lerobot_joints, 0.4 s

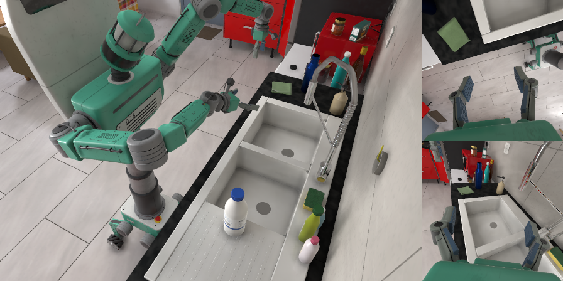R joints 108 3 80 97 -144 -28 80, 487 245 374, 43 85 -32, 89 -46 -2, 116. L joints 148 7 -57 89 24 -66 -67, 386 655 368, 1 3 -100, -6 -100 -3, 78. Torso joints 406. Base. Camera 801 -692 1109, -32 63 -71, 89 46 0
{"right_j1.pos": 108.1, "right_j2.pos": 2.6, "right_j3.pos": 80.0, "right_j4.pos": 97.4, "right_j5.pos": -144.0, "right_j6.pos": -28.4, "right_j7.pos": 79.7, "right_grip.pos": 100, "left_j1.pos": 147.9, "left_j2.pos": 7.3, "left_j3.pos": -56.9, "left_j4.pos": 89.4, "left_j5.pos": 24.3, "left_j6.pos": -66.3, "left_j7.pos": -67.3, "left_grip.pos": 67, "t1.pos": 406.4, "forward.pos": 0.0, "left.pos": 0.0, "turn_left.pos": 0.0}

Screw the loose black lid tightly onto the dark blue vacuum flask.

{"right_j1.pos": 108.2, "right_j2.pos": 1.8, "right_j3.pos": 79.7, "right_j4.pos": 96.5, "right_j5.pos": -143.6, "right_j6.pos": -28.2, "right_j7.pos": 79.6, "right_grip.pos": 100, "left_j1.pos": 147.5, "left_j2.pos": 8.2, "left_j3.pos": -56.9, "left_j4.pos": 88.6, "left_j5.pos": 24.2, "left_j6.pos": -66.4, "left_j7.pos": -67.4, "left_grip.pos": 67, "t1.pos": 406.4, "forward.pos": 3.5, "left.pos": 20.4, "turn_left.pos": 0.0}
